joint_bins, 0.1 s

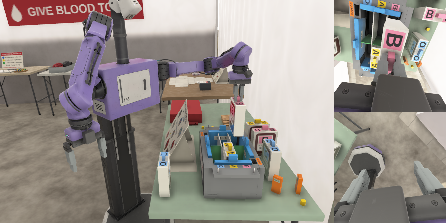R joints 157 -14 -37 124 48 -58 -39, 375 -405 323, 0 0 -100, 0 -100 0, 94. L joints 92 53 106 90 -36 -138 -140, 537 288 384, 0 0 -100, 77 64 0, 14. Torso joints 780. Base. Camera 1016 -671 724, -66 66 -36, 72 69 -5

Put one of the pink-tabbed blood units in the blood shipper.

128 128 128 128 128 128 128 255 123 129 129 130 122 133 124 0 128 128 128 128
